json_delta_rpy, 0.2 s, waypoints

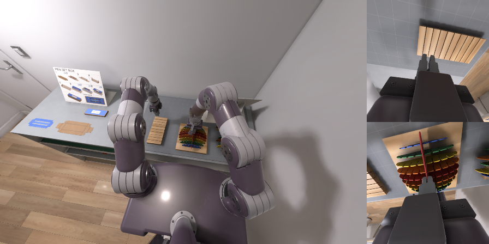R 428 1 125, 0 0 -100, -1 -100 0, 1. L 535 287 136, 1 1 -100, -100 1 -1, 8. Base. Camera 14 12 872, 54 8 -84, 15 -99 0

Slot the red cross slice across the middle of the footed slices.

{"right": {"position": {"x": 0.3, "y": -0.1, "z": -7.8}, "rotation": {"roll": 0.1, "pitch": -0.1, "yaw": 0.0}, "grip": 0.00}, "left": {"position": {"x": -0.2, "y": 0.1, "z": 0.0}, "rotation": {"roll": 0.1, "pitch": 0.0, "yaw": 0.0}, "grip": 0.10}, "base": {"forward": 0.0, "left": -0.2, "turn_left": 0.0}}
